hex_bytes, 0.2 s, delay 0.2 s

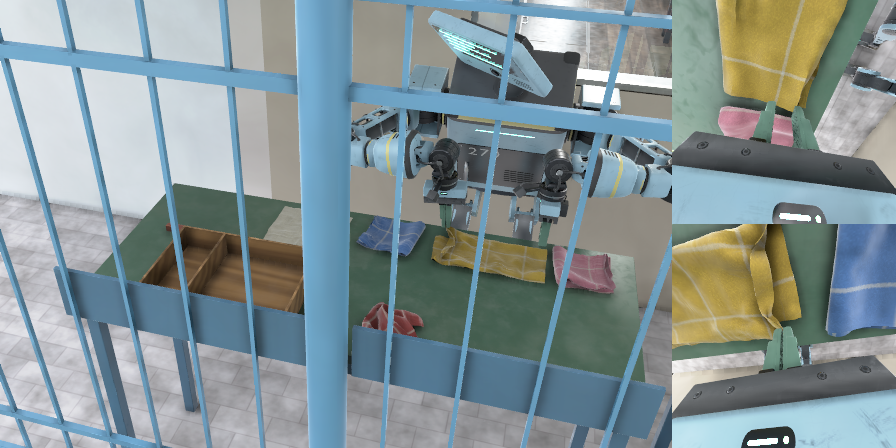R 306 1118 1598, 11 99 -4, -95 12 28, 1. L 550 1109 1511, -4 99 -13, 27 13 95, 24. Base. Camera 1170, 0 58 82, 100 0 0

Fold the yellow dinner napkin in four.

8BB81474F8E18197FCFFB800800800800800800C80800800800
